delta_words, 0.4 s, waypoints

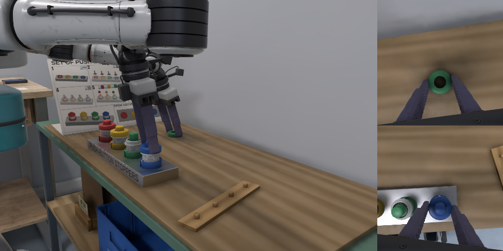R -95 246 784, 15 99 8, 42 1 -91, 52. L -52 313 1157, 25 95 18, 58 0 -81, 52. Base. Camera 344, 0 25 97, 100 0 0

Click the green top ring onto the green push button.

R down 1 away 1 tipaway 0 open 17 L left 4 up 26 near 14 tipaway 0 close 13 B500500500
